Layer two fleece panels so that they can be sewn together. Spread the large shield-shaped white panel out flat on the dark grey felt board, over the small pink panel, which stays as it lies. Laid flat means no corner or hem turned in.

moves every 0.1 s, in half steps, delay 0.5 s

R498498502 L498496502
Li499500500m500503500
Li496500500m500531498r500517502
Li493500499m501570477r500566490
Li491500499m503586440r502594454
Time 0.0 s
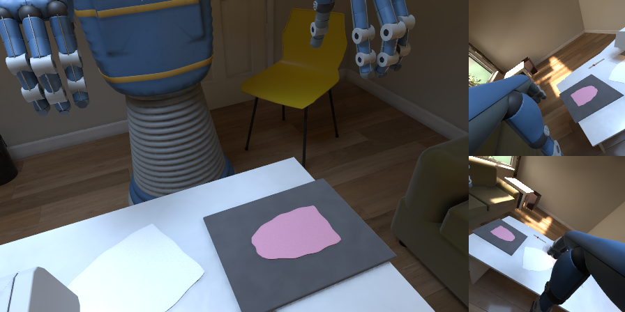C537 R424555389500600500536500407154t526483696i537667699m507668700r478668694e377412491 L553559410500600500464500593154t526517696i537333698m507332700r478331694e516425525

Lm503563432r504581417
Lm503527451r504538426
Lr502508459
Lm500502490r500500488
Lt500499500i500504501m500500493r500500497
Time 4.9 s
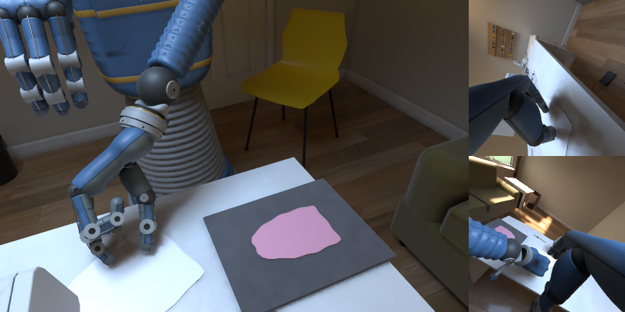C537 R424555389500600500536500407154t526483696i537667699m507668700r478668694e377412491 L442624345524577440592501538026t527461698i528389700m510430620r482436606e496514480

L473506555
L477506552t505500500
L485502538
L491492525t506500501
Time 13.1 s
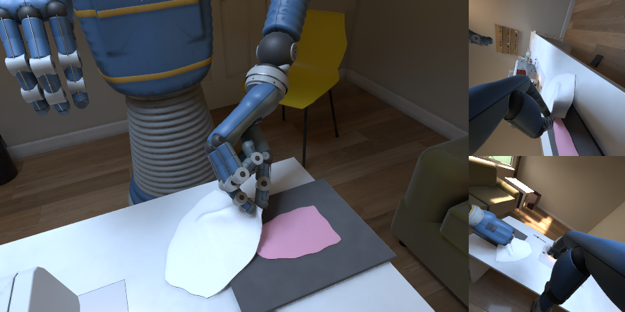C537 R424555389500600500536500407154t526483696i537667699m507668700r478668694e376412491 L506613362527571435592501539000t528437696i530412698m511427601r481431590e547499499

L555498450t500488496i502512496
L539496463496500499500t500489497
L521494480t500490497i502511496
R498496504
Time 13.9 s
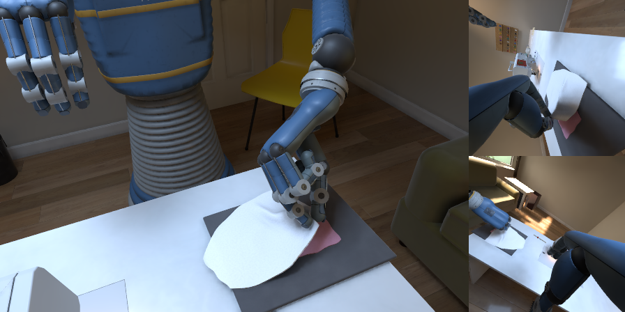C537 R424555389500600500536500407154t526483696i537667699m507668700r478668694e377412491 L531613351525571434593500536000t528438696i530412699m511427601r481431590e554534508

Lm500501502r500500501
Lm500501503r500501503
L502494502498500500500t499499500i500501500m500501504r501502504
L518496502496502499500m500501505r501502505
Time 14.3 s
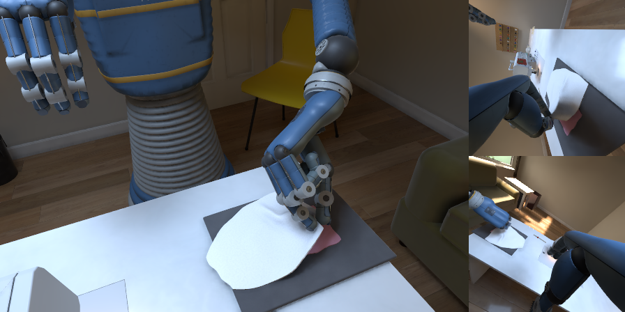C537 R424555389500600500536500407154t526483696i537667699m507668700r478668694e377412491 L532613350526570433593500536000t528438697i531412699m511427601r481431590e554534507

L534498500494504497500m500501504
L546500500492504497500m500500503r500500503
L544502500490504497500i500502499m500500502r500500502
L536500499492502497500
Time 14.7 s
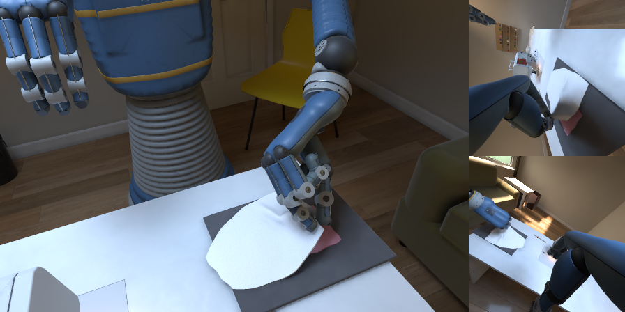C537 R424555389500600500536500407154t526483696i537667699m507668700r478668694e377412491 L532613349526570433593500537000t528439697i530412700m511429603r481432591e554534507

L524500501494502497500i500501500m500500502
L512494502t500502500i500498500m500500503r500501503
Lt500508500i499492500m500502506r500502507
Lt500511500i499489500m500502507r500501508
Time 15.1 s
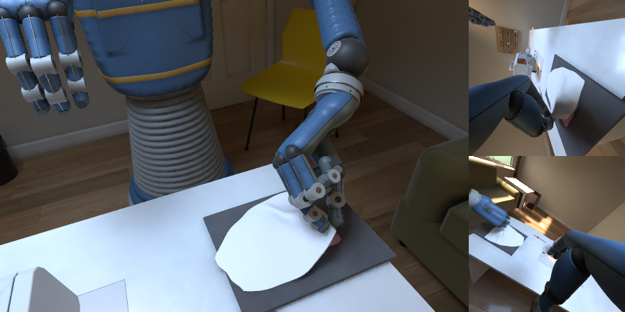C537 R424555389500600500536500407154t526483696i537667699m507668700r478668694e377412491 L539613348525567430594500534000t527439698i530412700m511430608r482433596e554537508

Lr500501506
Lm499499504
Li499498500
hold
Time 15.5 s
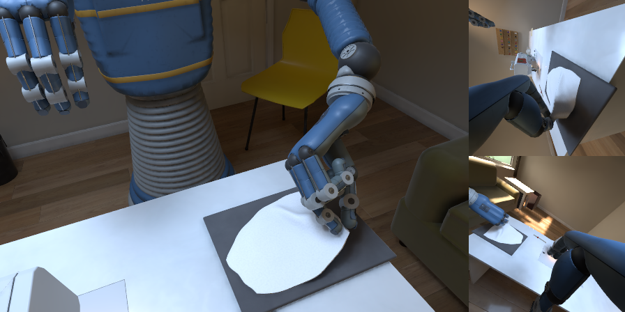C537 R424555389500600500536500407154t526483696i537667699m507668700r478668694e377412491 L543614348525564427595501533000t527440698i530411700m511430611r482434599e553541509

Lm500499501
hold
hold
L499468510504492502500t499506500i499494500
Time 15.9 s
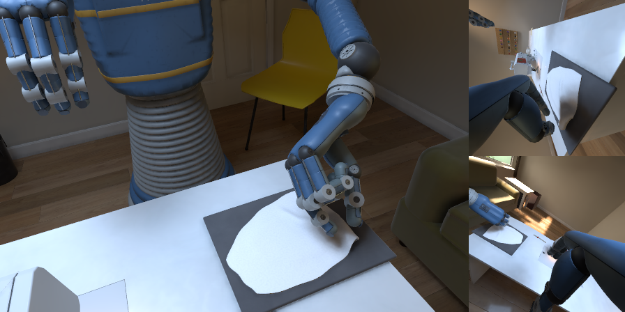C537 R424555389500600500536500407154t526483696i537667699m507668700r478668694e377412491 L543614348525564427594500533008t527450697i529401700m511431618r482436606e553541509

L500440518509486505500t499513500i498487500
L504414535513478508500e541418509
L504408549517476510500
L506414563519474510500
L507420571519474512500
L510426580521472513500
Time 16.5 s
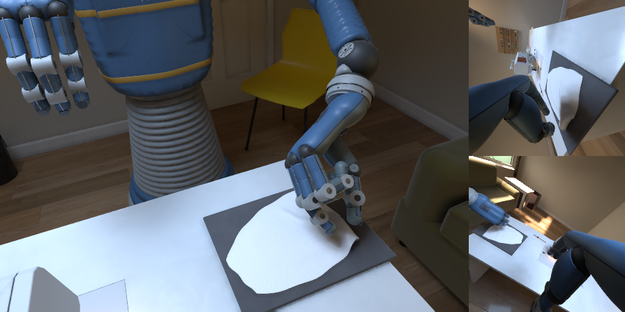C537 R424555389500600500536500407154t526483696i537667699m507668700r478668694e377412491 L543612349527565429593501536013t527453698i528398700m511430620r482436606e554540509

L513432590523470513500e521386529
L515438593523472511500
L512452580519476510500
L509468558515482506500
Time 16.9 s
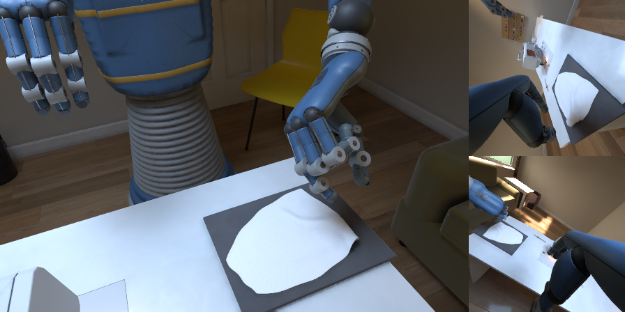C537 R424555389500600500536500407154t526483696i537667699m507668700r478668694e377412491 L545598356532572438587502548028t526462697i527388700m511430620r482436606e565519514

L500484530
L497494512506496501500
hold
hold
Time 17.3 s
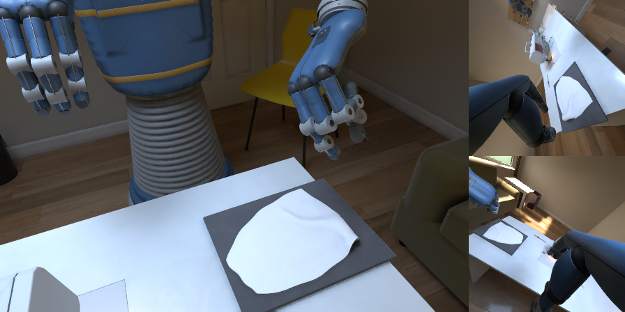C537 R424555389500600500536500407154t526483696i537667699m507668700r478668694e377412491 L548587373536581453577503564028t526463697i527387700m511430620r482436606e571493523

hold
L472514480496504498500t501496500i501505500
L449532457493510493500
L431550441491512491500t501496500i501505500e451552427
